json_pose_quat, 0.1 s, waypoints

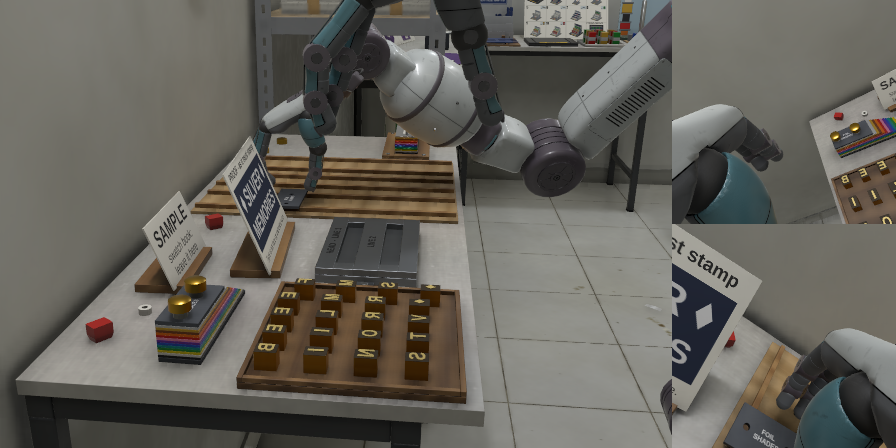R 811 -106 51, 2 0 -100, 100 4 2, 51, tips 21 22 154, 30 94 155, 5 94 154. L 580 468 292, 0 0 -100, -98 -20 0, 119, tips 22 14 152, 30 -130 154, 6 -130 154. Base. Camera 545 1114 415, 14 -93 -34, -99 -15 0
{"right": {"position": [0.811, -0.106, 0.051], "rotation": [0.007, 0.692, 0.722, 0.008], "gripper": 0.051, "thumb": [0.021, 0.022, 0.154], "index": [0.030, 0.094, 0.155], "middle": [0.005, 0.094, 0.154]}, "left": {"position": [0.580, 0.468, 0.292], "rotation": [0.002, 0.774, -0.633, 0.000], "gripper": 0.119, "thumb": [0.022, 0.014, 0.152], "index": [0.030, -0.130, 0.154], "middle": [0.006, -0.130, 0.154]}, "base": [0.000, 0.000, 0.000]}

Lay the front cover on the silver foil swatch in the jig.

{"right": {"position": [0.813, -0.110, 0.039], "rotation": [0.007, 0.692, 0.722, 0.009]}, "left": {"rotation": [0.002, 0.770, -0.638, 0.002]}}
